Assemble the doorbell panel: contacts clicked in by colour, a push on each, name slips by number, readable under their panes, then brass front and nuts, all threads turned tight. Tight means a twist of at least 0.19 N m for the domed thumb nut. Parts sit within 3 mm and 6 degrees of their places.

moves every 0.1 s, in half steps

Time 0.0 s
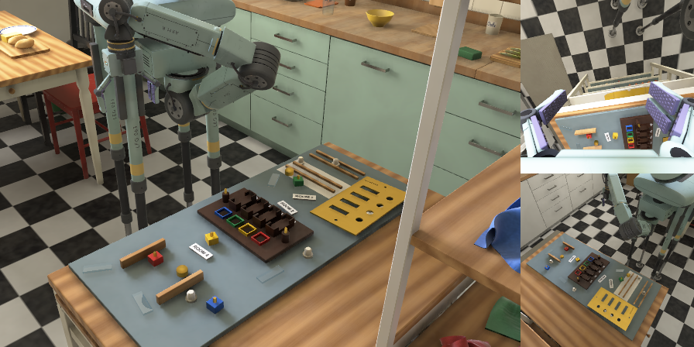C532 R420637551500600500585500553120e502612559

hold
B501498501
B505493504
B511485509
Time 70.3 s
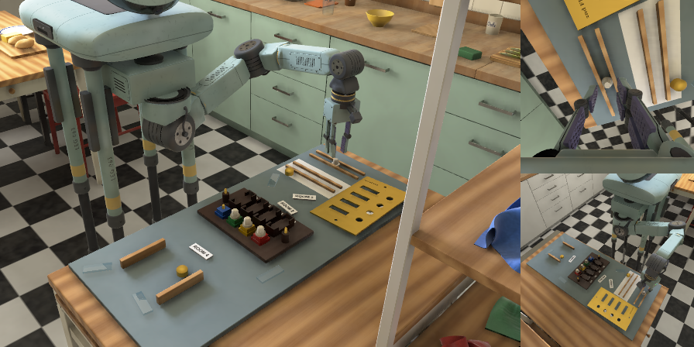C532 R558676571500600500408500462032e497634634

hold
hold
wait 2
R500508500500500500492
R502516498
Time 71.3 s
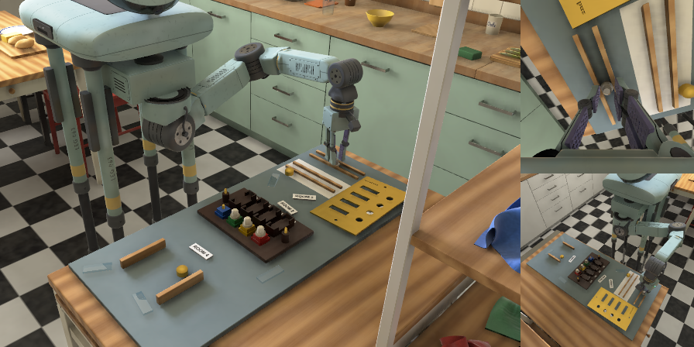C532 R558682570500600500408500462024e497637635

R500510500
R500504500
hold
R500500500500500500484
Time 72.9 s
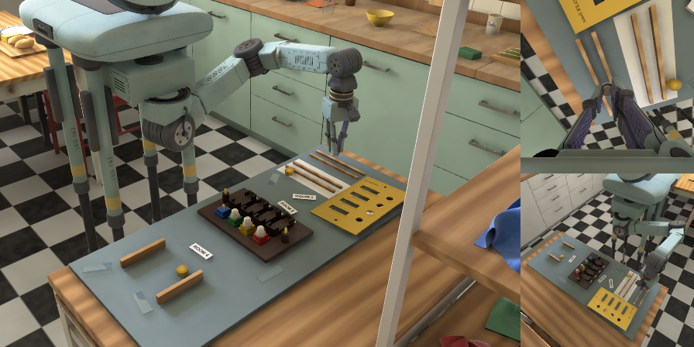C532 R556673569500600500407500464014e497633634

R455444463500520502500
R436462444500530500500
R421480431500536500500
R406494418500542502500
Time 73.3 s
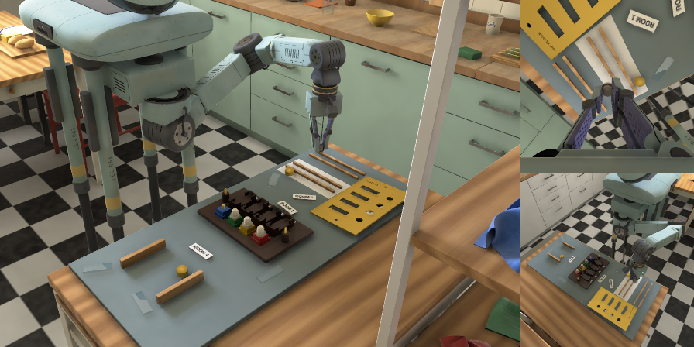C532 R542666556501600500401501486014e497628631

R396500410498548502500
R386502402498552502500
R381502397498554502500
R378500394500556502500
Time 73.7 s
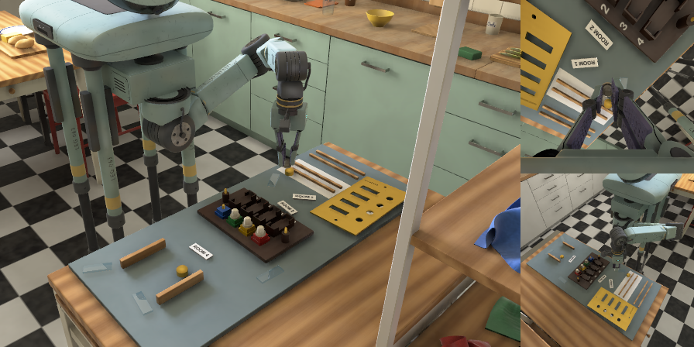C532 R518666535501600500403501524014e504627623

R381500397498556502500e545476418
R384500401498554502500
R392502409498548502500
R404504417498542502500e553506390
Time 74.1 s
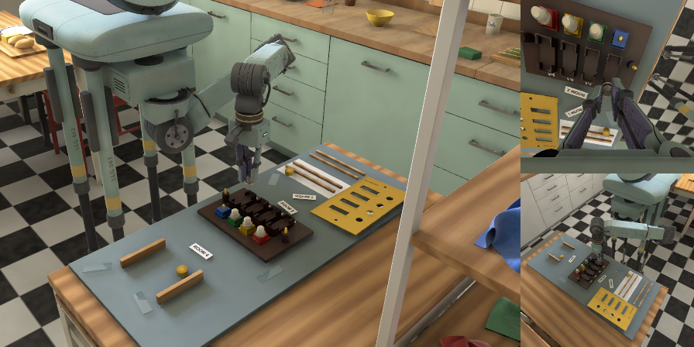C532 R494666515501600501419500558014e513621604

R419508428498536502500e547514395
R438514444498528502500e527506420
R454518461498522500500e514500444
R474520477498512500500
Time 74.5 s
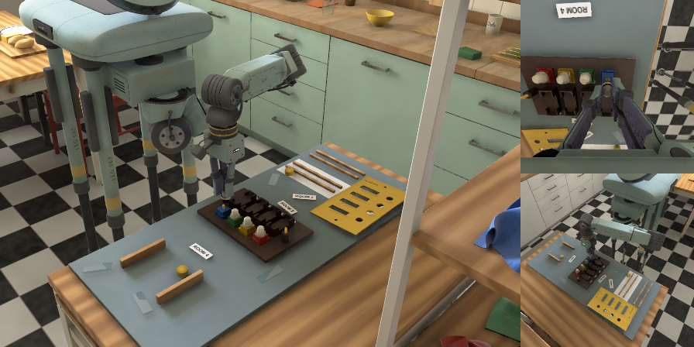C532 R482669504500600500432500573014e519622586

R490518490498506500500
R497514497
R500510498
hold
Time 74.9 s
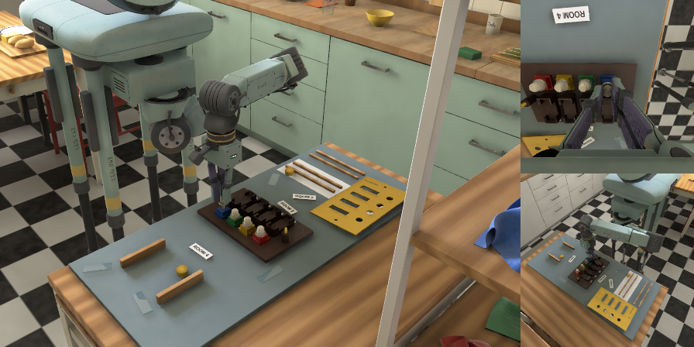C532 R481672503500600500433500574014e520623584

hold
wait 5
R500502500
R500506500
R500510500
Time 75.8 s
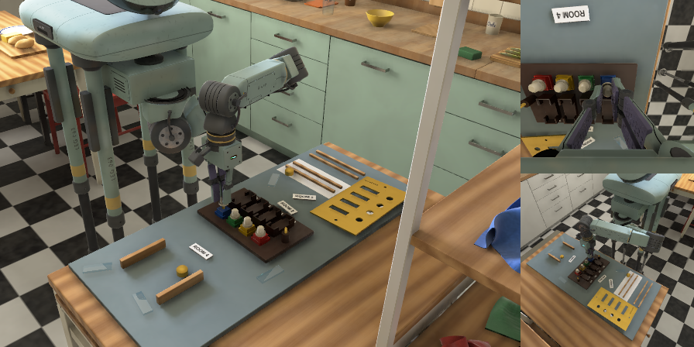C532 R481672503500600500432500574014e521623584

R500512500
R500512500
R500512500
R500512500
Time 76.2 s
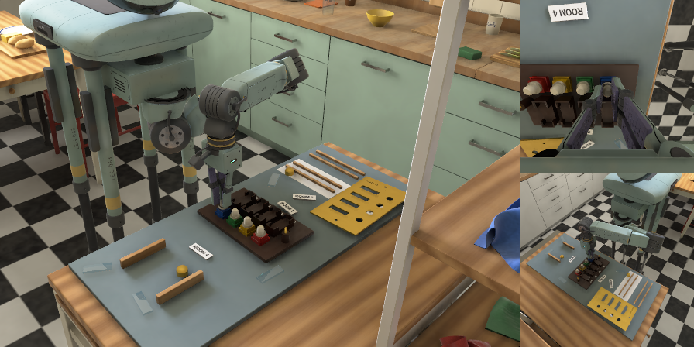C532 R481675504500600500433500574014e521624584

R500508500
hold
hold
R500502500500498500510
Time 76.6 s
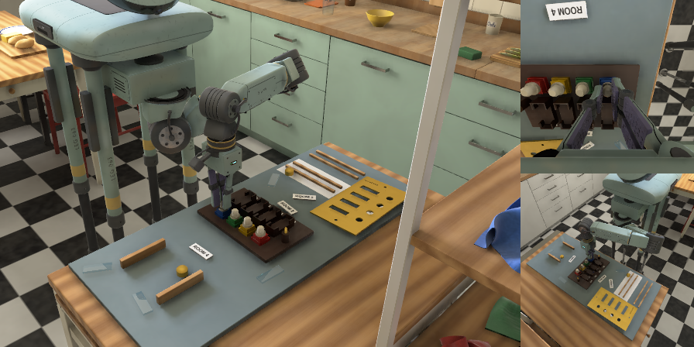C532 R481676504500600500432500574014e521624584

R500502500500498500508
hold
hold
hold
hold
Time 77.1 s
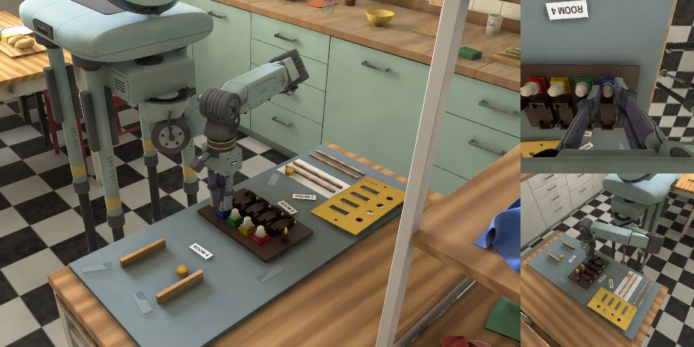C532 R481676504500600500432500573022e521624584

R500492500
R500484500
R502476502500496500500
R507470505500490500514
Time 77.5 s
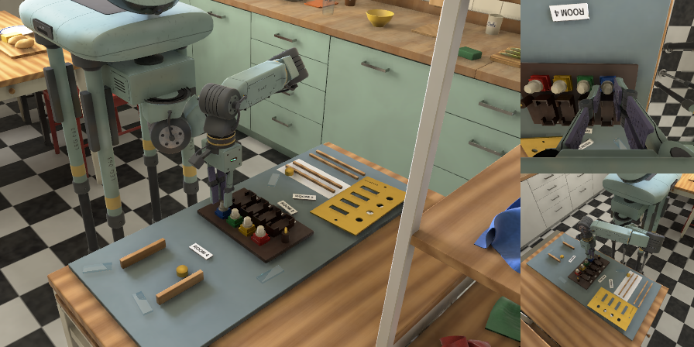C532 R481673504500600500431500572022e521623584

R518468508500478500500e502508508
R530470514500462502500e503516516
R541482518500446502500
R550492524500432500500
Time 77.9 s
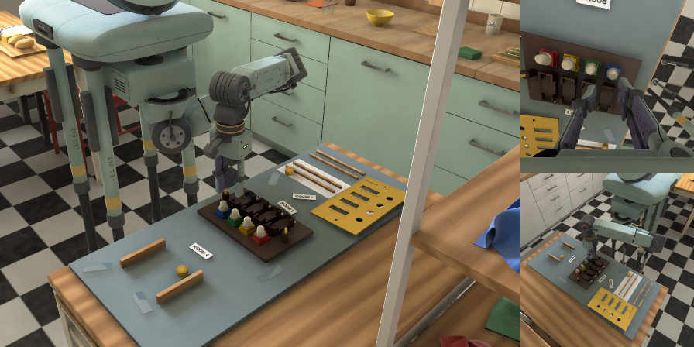C532 R487667506499600499415500552036e520624589

R560498530500420498500e478488556
R567500532500412500500e485504551
R575500535500402500500e479500552
R575500535502400500500e478498548
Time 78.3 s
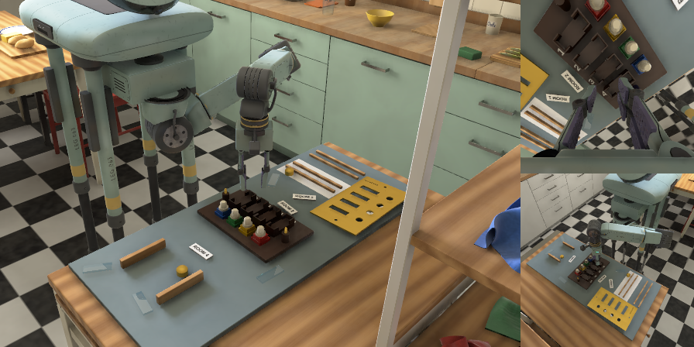C532 R501667513499600499401499489036e515623601

R573500535502400498500e480500541
R578500536500398498500e488510538
R573500535500404500500e488510531
R566500530500412500500e487502525
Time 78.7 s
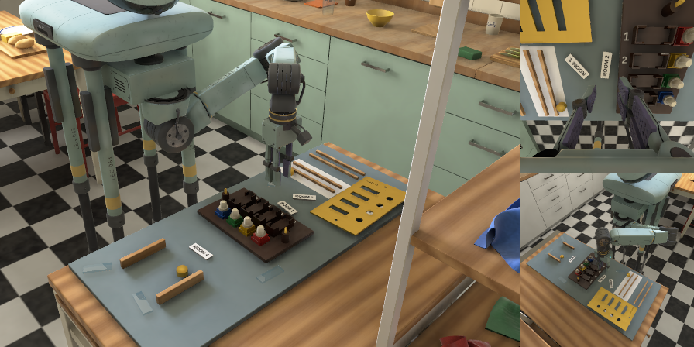C532 R517667521499600499433499426036e512624609

R559506528502420498500e496514519
R550512524502432498500e499514515
R539522518500446498500
R528526514500462498500
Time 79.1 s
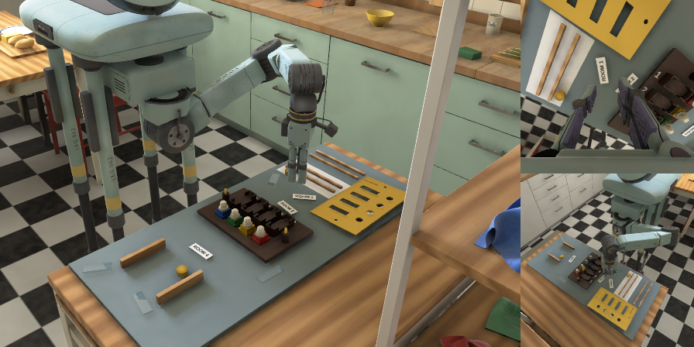C532 R528669526500600500479500402036e511627613

R516528509500478500500
R507530503500490500500
R502524500
R500516500
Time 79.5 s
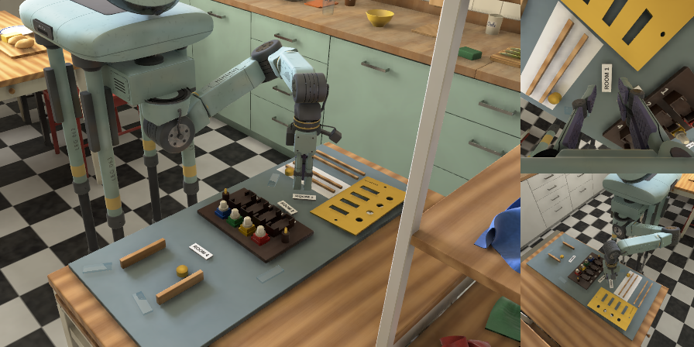C532 R530675527500600500489500401036e511628614

hold
hold
hold
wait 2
R498510500500502500492
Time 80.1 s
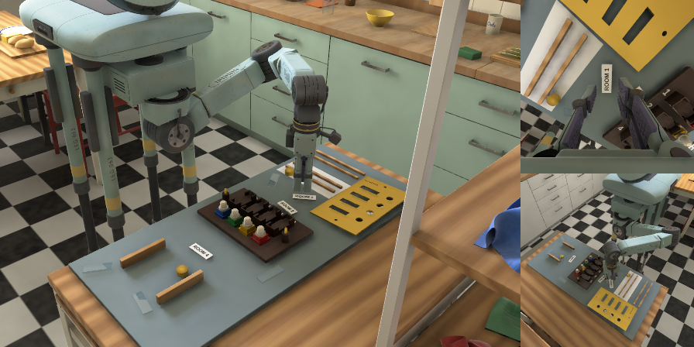C532 R530676527500600499489500401036e511628614

R497520503
R498532502
R498538502
R500534500
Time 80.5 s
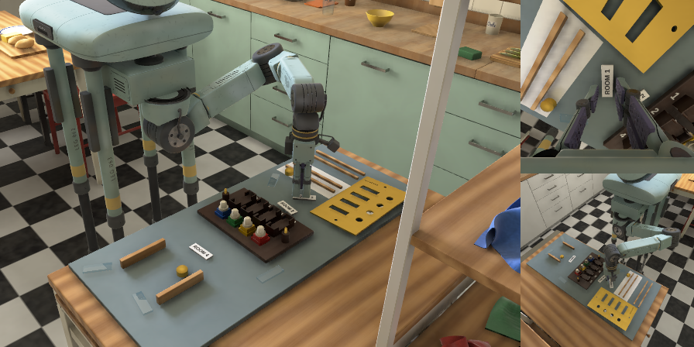C532 R530682528500600500488500401028e511631615

R500524500
R500512500
R500504500
hold
R500500500500500500482
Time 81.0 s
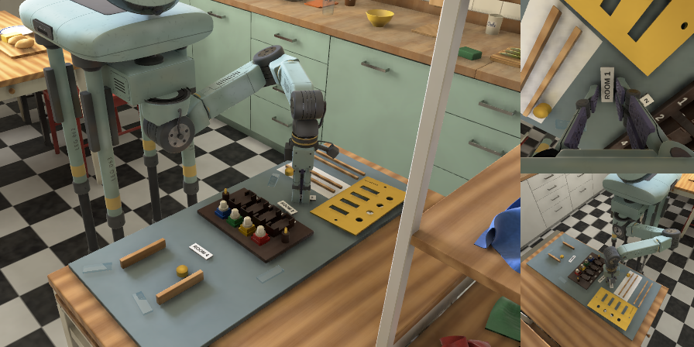C532 R530686527500600500488500401028e512632616

hold
hold
hold
hold
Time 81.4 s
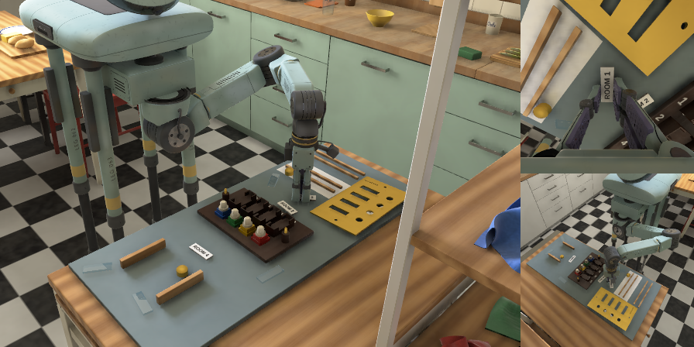C532 R530686527500600500488500401020e512632616

hold
hold
hold
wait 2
R500486500
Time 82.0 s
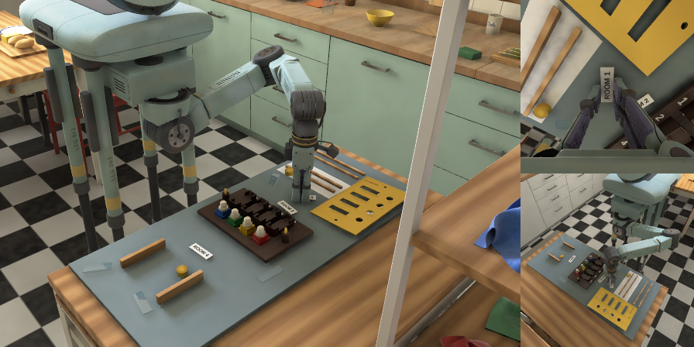C532 R530686527500600500488500401019e512632616

R500470500
R498448498500504500500
R497434495500510502500
R495432485503524503500
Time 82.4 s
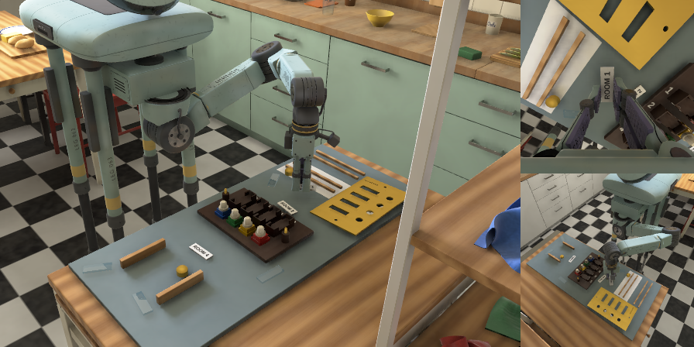C532 R530675527500600499485499401019e511628614

R493442477503538503500
R491462469503554505500
R487480462504568507500
R484496454504580507500
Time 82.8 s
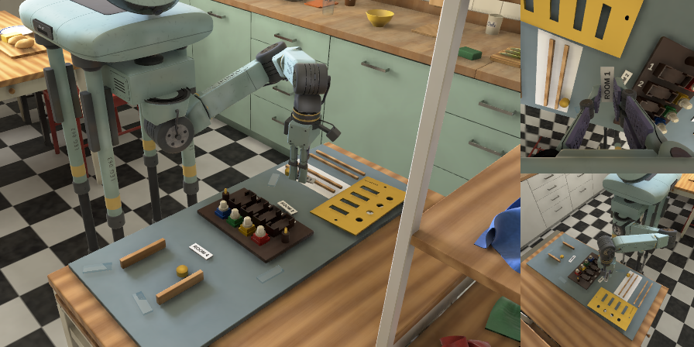C532 R528667521496600502450500414019e515627606

R482500449506588507500
R480502445508596507500e524494425
R479500443510600506500e519490420
R477500444511600502500e511482422
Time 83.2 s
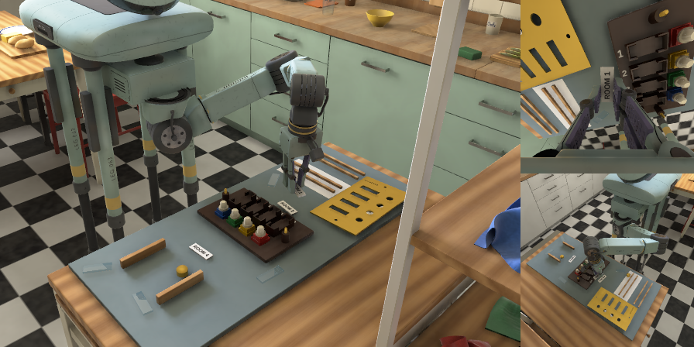C532 R524667510496599511406500466019e521628590

R477502442511602502500e508482425
R478500446510596500500e507490429
R479500451508590498500e508506435
R480504457507580496500e503504450
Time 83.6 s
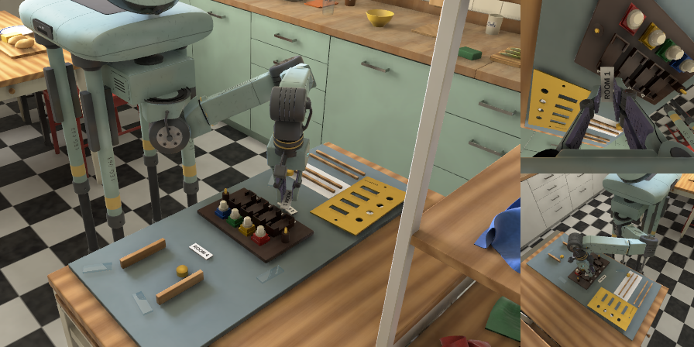C532 R519667498506598518406500535019e523626574

R482508463505570497500e492482465
R485512470503554497500e491480479
R491514479503540497500
R495518489502522500500
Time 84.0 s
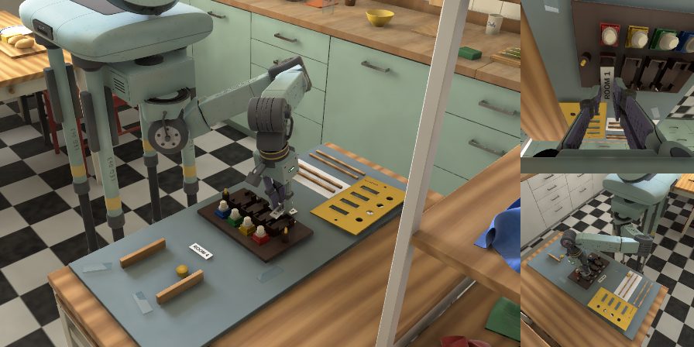C532 R516669492516597517429500570019e522624568

R499518494500510500500
R500514498
R500508500
R500504500
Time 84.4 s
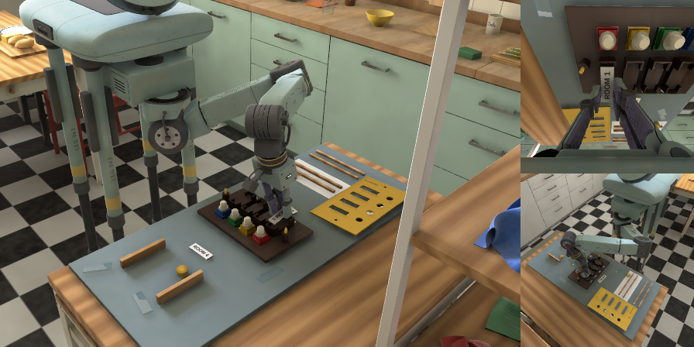C532 R516672491517597517432500573019e523626568

R500502500
hold
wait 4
R500502500
R500506500
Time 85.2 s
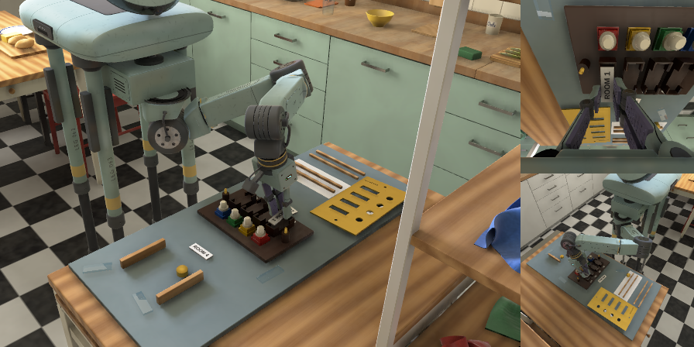C532 R516673491517597517432500573019e523626568

R500510500
R500514500
R500516500
R500514500
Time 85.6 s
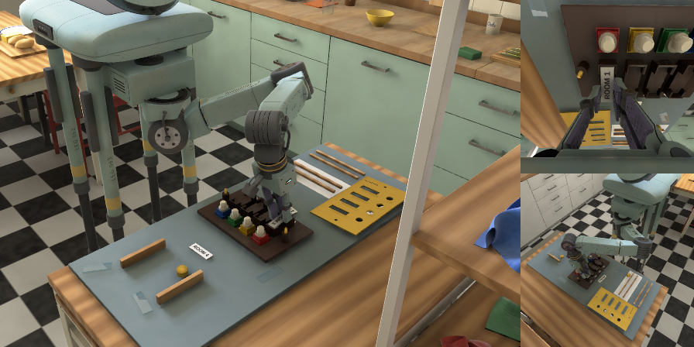C532 R516676491517597517432499573019e524627568

R500512500
R500508500
hold
hold
hold
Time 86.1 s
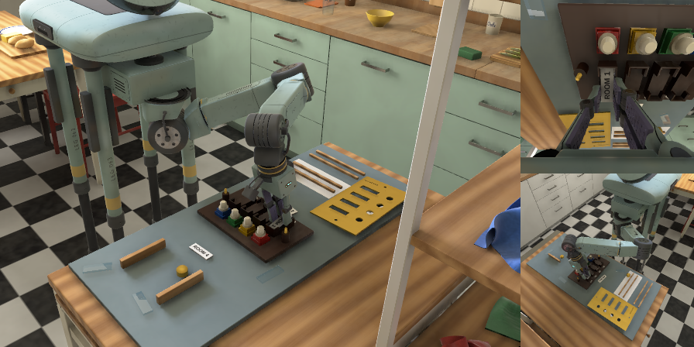C532 R516677491517597517432500573019e524628568

R500500500500500500510
R500500500500500500507
hold
hold
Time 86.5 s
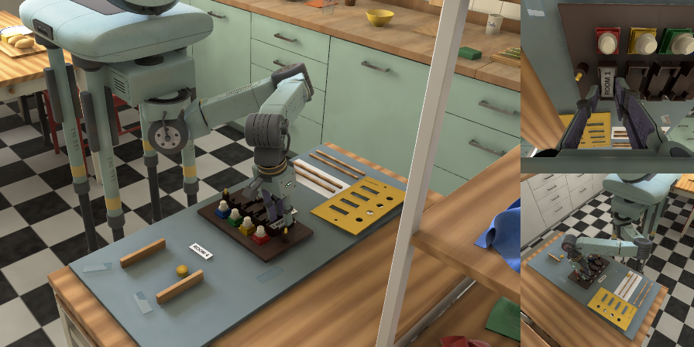C532 R516677491517597517432500573027e524628568

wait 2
R500492500
R500484500
R501472504498494502500
R502464510498486502510
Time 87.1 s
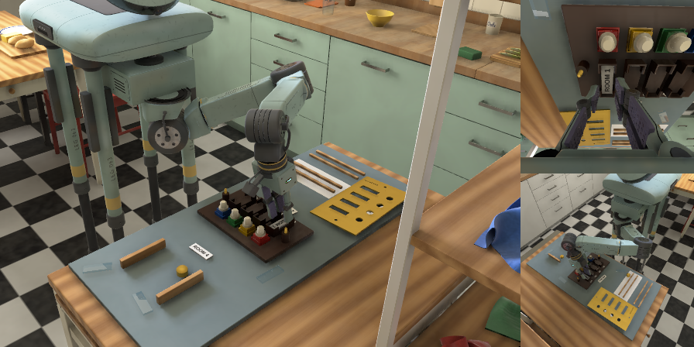C532 R516674491516597516431499572027e523627568

R504462520497468503500
R505468532493450504500
R508480543489432506500
R511492551487420507500
